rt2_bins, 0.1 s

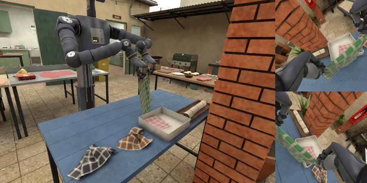R 580 -26 324, -2 -2 -100, 92 39 -3, 0, tips 15 43 124, 22 52 126, 6 51 125, -13 47 122, -28 49 109. L 520 172 323, -3 -1 -100, -99 -16 3, 0, tips 15 -43 124, 22 -53 126, 5 -51 125, -13 -47 122, -27 -49 109. Base. Camera 1105 -740 529, -57 75 -32, 79 62 4

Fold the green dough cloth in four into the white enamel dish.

0 116 125 122 128 127 128 255 128 128 128 128 128 128 128 128 128 128 128 128 128 128 128 117 125 121 128 127 128 255 128 128 128 128 128 128 128 128 128 128 128 128 128 128 128 128 128 128
